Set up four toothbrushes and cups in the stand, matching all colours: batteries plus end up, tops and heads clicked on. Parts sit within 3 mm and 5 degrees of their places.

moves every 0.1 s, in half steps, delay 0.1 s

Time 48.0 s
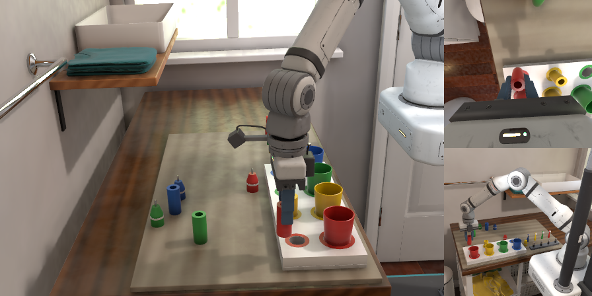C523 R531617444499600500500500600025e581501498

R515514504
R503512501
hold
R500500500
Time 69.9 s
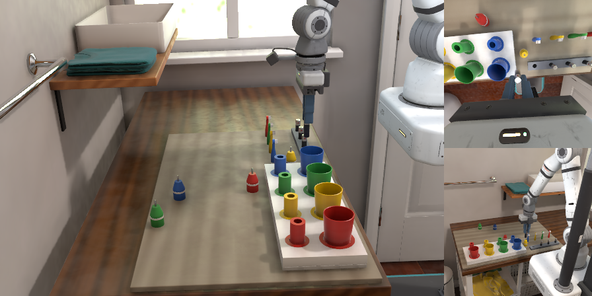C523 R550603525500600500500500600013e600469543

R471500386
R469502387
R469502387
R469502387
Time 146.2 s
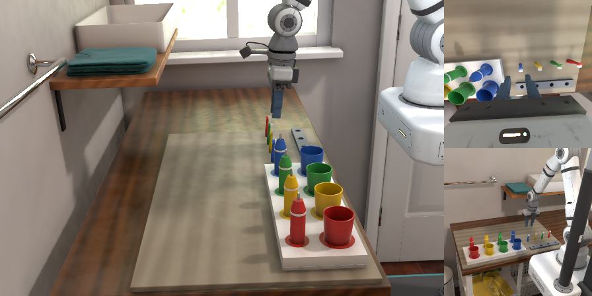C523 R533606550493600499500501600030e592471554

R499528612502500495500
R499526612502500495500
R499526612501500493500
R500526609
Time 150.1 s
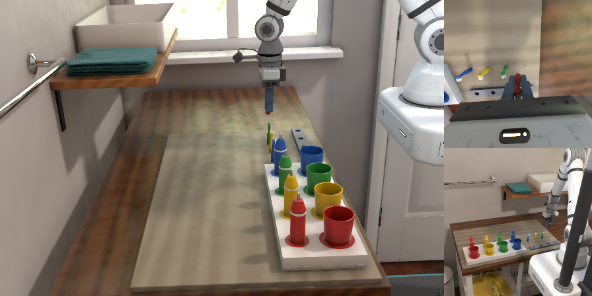C523 R533611582500600500500500600013e586475568

R499464393
R498476387
R497484385
R497486385
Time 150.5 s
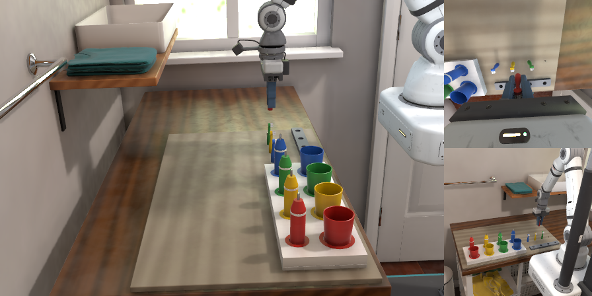C523 R532605563500600500500500600013e590472560

R497486385
R497488385
R497488385
R497488385
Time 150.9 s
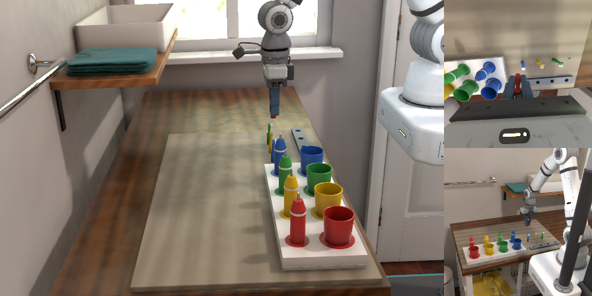C523 R532602536500600501500499600013e592472547

R495486386
R497486385
R497488385
R497488385
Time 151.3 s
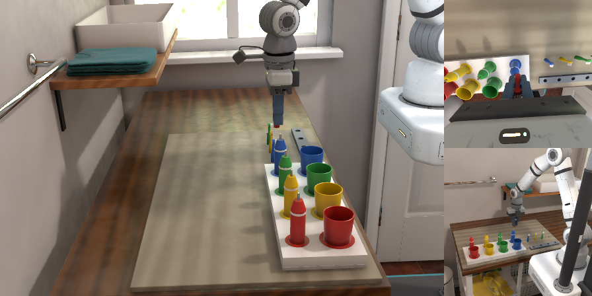C523 R532599512500600501500499600013e592474537

R497486385
R497486385
R497486385
R498488387
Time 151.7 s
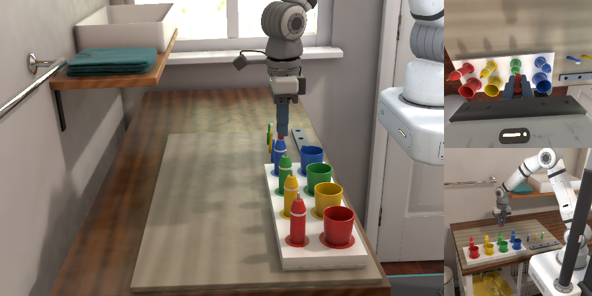C523 R531596488500600501500499600013e590477526

R498488387
R497488385
R497494385
R499502389
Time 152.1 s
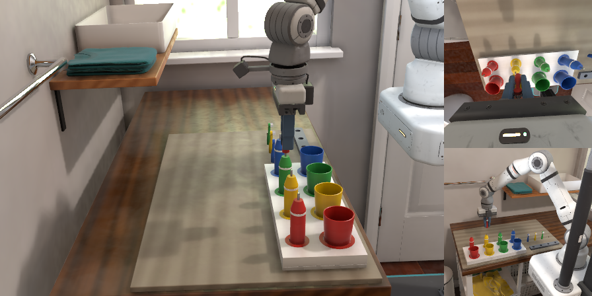C523 R531594464500600501500499600013e588484514

R499516404
R499526424
R498530455
R498526481
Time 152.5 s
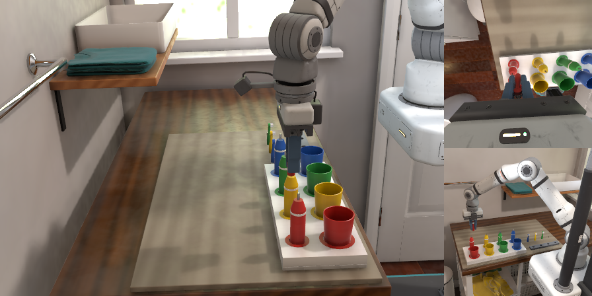C523 R531597446500600501500499600013e586493504

R501516497
hold
hold
hold
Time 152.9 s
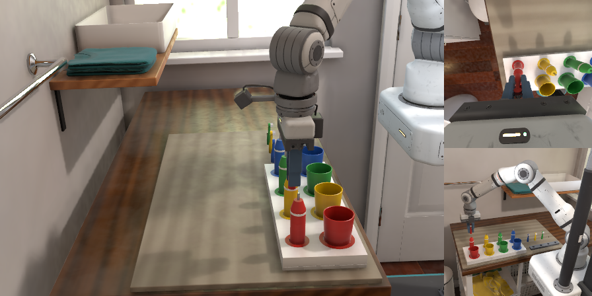C523 R531600445500600500500500600013e585493503

hold
R504502500
R511504500
R515504500
R513506501
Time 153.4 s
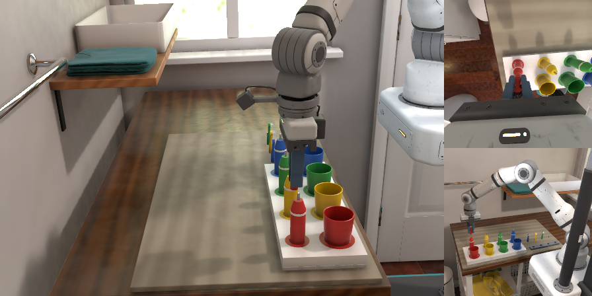C523 R533601445500600500500500600013e586493503

R509506500
R503510501
R500514500
R500520500
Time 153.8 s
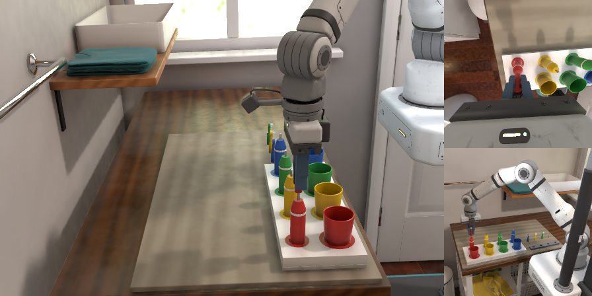C523 R534603445500600500500500600013e586493503

R500514500
hold
hold
hold
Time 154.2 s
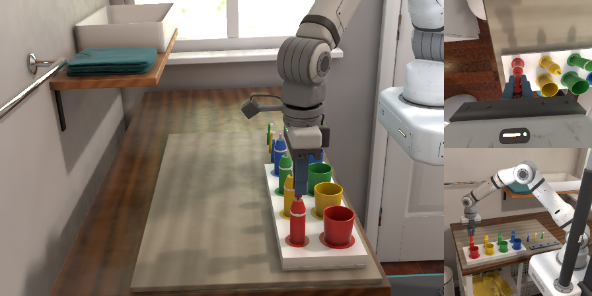C523 R534605445500600500500500600013e586494502

R500508500
R500514500
R500518500
R501524502
R501528502
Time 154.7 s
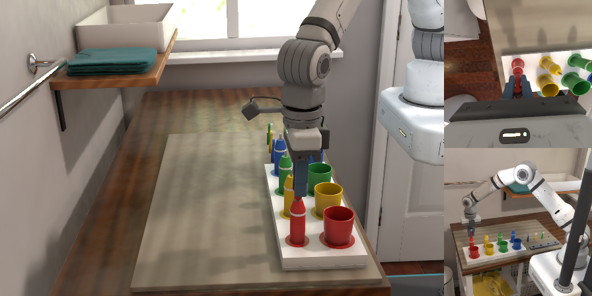C523 R534606445500600500500500600013e585495502

R500526500
hold
R500524500
R500510500
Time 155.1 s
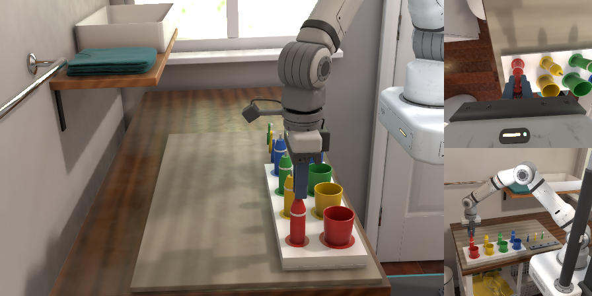C523 R534607445499600500500500600013e585495501

R500496500
R500494500
hold
R500494500
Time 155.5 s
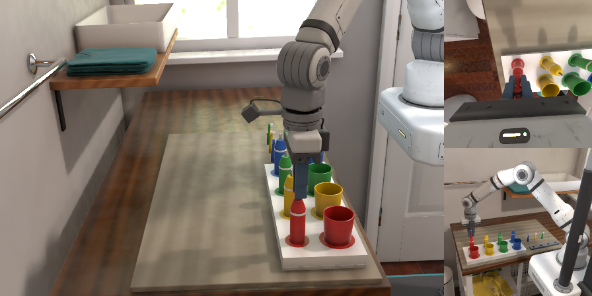C523 R534606445500600500500500600013e585495502

hold
R500498500
R501502502
R500506500
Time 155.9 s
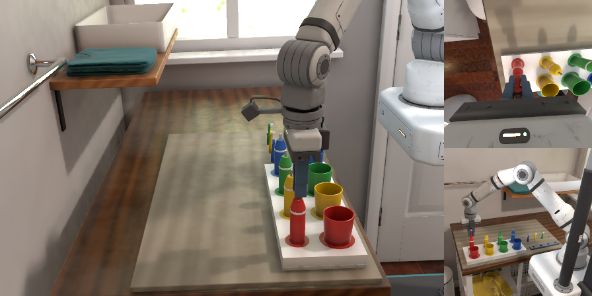C523 R534606445500600500500500600013e585494502

R500508500500500500515
hold
hold
hold
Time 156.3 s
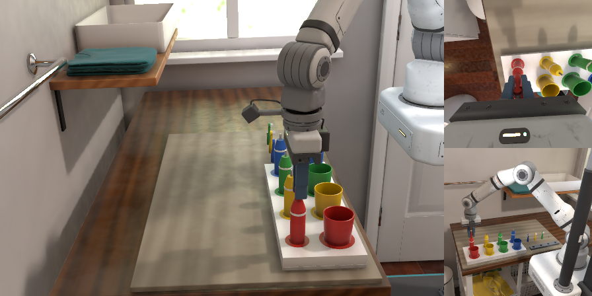C523 R534607445500600500500500600024e585495502

hold
hold
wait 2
R500482500
R500462500
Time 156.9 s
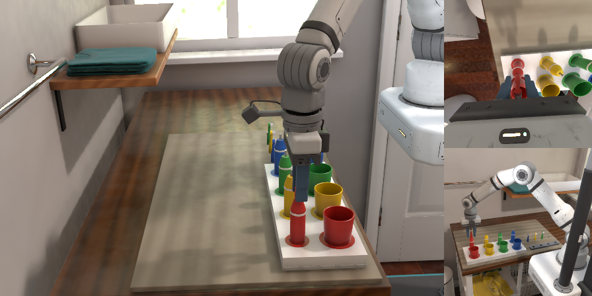C523 R534607445500600500500500600028e585495502

R501432502
R502408504
R501392506
R500392509
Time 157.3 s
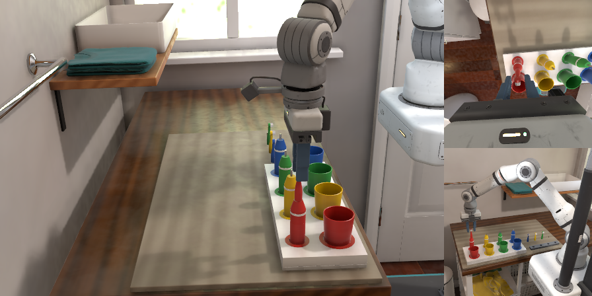C523 R534591445500600500500500600028e590488507

R499406513
R500426520500500500503
R501462532
R502494549
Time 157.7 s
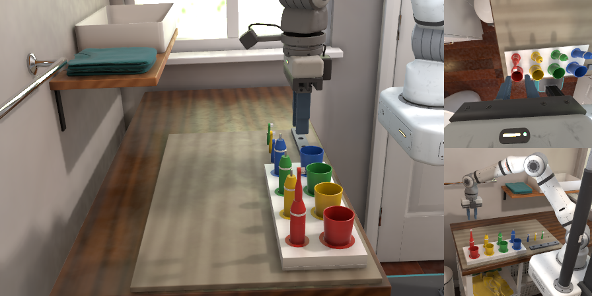C523 R534573448500600500500500600028e594481513

R500522574
R498536595
R499540606
R500540605
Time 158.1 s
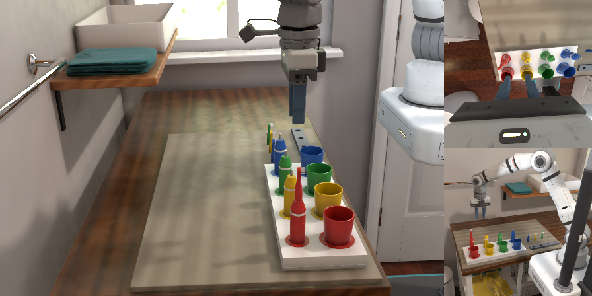C523 R533578465500600500500500600031e595476522

R500540605
R500542605
R499542606
R499542606
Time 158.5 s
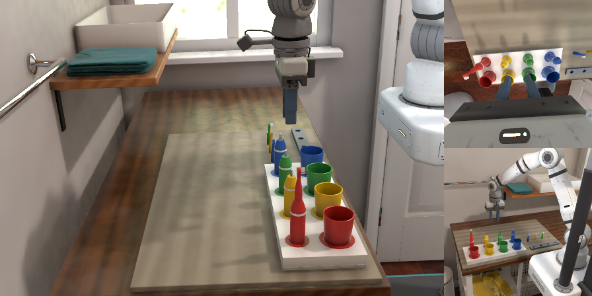C523 R533587487500600499500501600031e596473531

R500540605
R500540605
R500540605
R499540606
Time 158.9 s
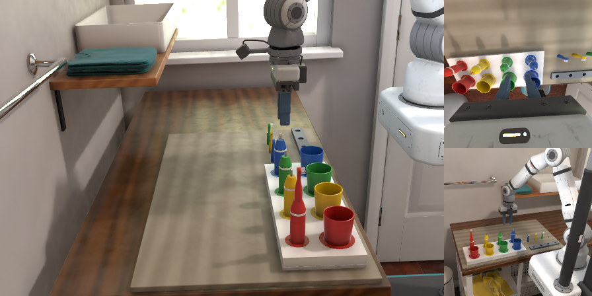C523 R533595509500600499500501600031e594472539

R499540607
R499540606
R500542605
R500542605
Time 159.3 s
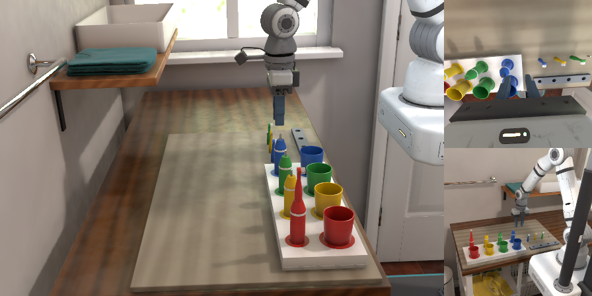C523 R533604531500600499500501600031e589473547

R500542605
R498540604
R499538592
R499534577
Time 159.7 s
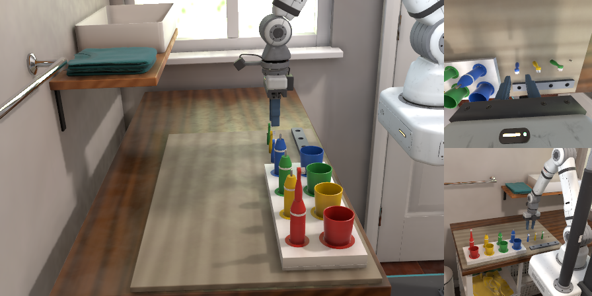C523 R533613552500600499500501600031e583476556

R501528548
R500522524
R501514506
R499504503
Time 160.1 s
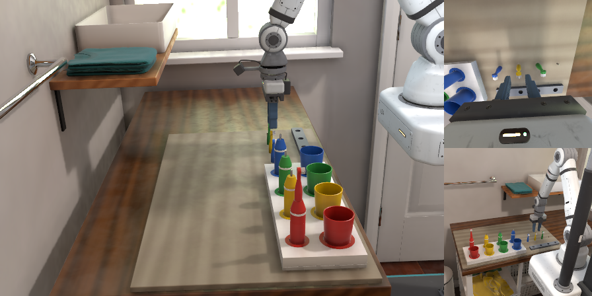C523 R533618561500600499500501600031e579479560

hold
R500498500
hold
hold
hold
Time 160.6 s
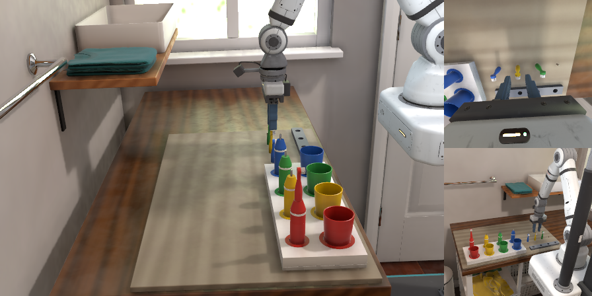C523 R533618561500600500500500600031e579479560

R500516500
R500538500
R500560500
R500570500
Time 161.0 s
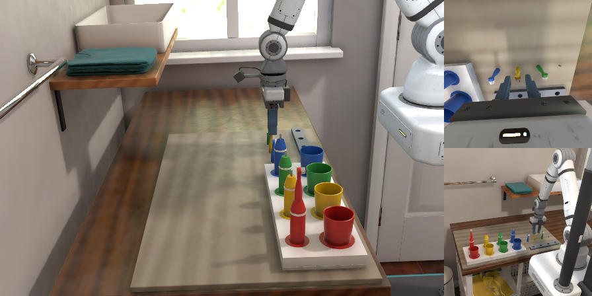C523 R533625561500600500500500600031e574483560

R500560500
R500540500500500500469
R500518500
R502506499
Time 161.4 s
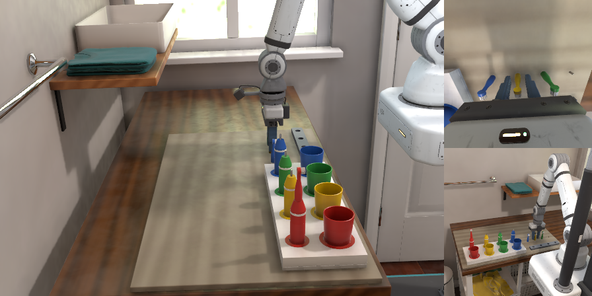C523 R533635561500600500500500600021e566489560

hold
hold
R500500500
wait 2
R500484500
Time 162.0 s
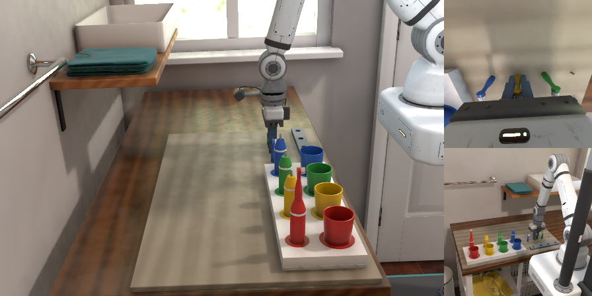C523 R533635561500600500500500600013e566489560

R500464500
R500434496
R501412488
R501402473
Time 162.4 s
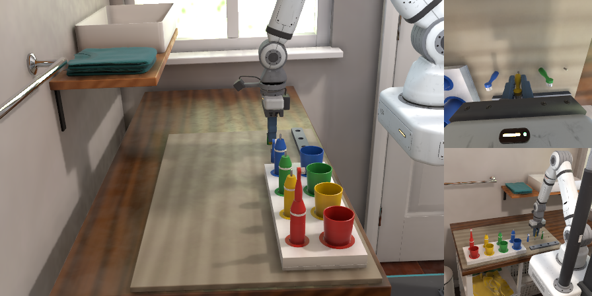C523 R533623560500600500500500600013e576481559

R499404459
R497418440
R497434425
R499454409
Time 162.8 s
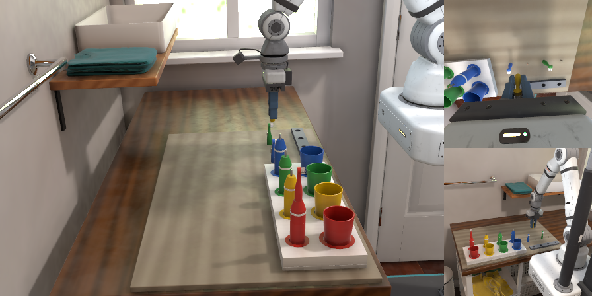C523 R533607551500600500500500600013e587474555

R497468399
R495480391
R496488388
R496492388
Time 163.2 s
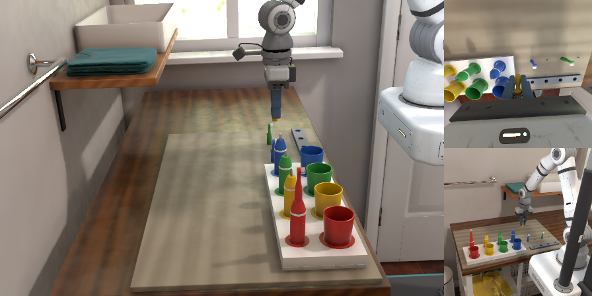C523 R532600527500600500500500600013e592472544

R497492390
R497492390
R498492387
R498492387
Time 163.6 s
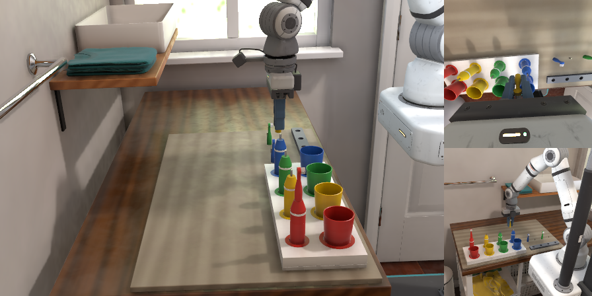C523 R531598503500600500500500600013e591475534

R497492390
R497492390
R496494392
R496500403
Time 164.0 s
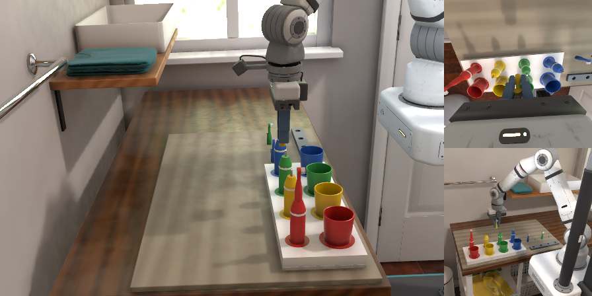C523 R531597480500600500500500600013e589479523

R497506420
R500514450
R500518476
R499512494
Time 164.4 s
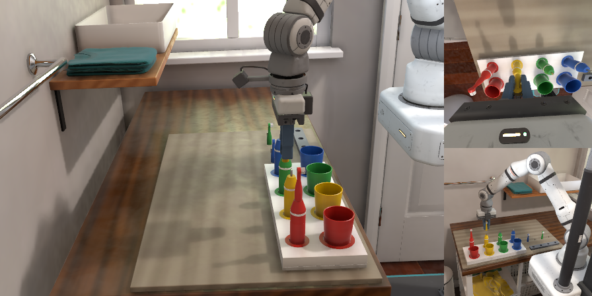C523 R531600469500600500500500600013e587484516

hold
hold
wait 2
R506502499
R511504500
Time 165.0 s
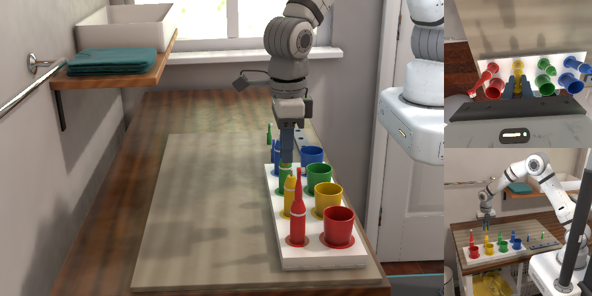C523 R531600469500600500500500600013e587484516

R513504501
R513506501
R509508500
R504510500
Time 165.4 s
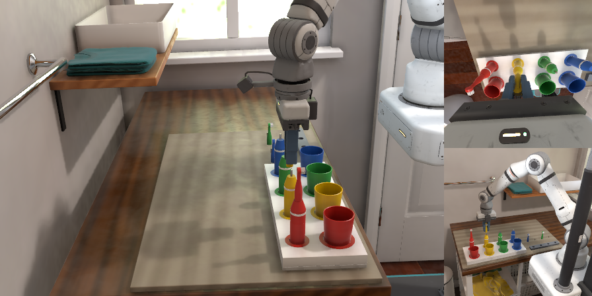C523 R533601469500600500500500600013e588483516

R500514500
R500518500
R500514500
hold
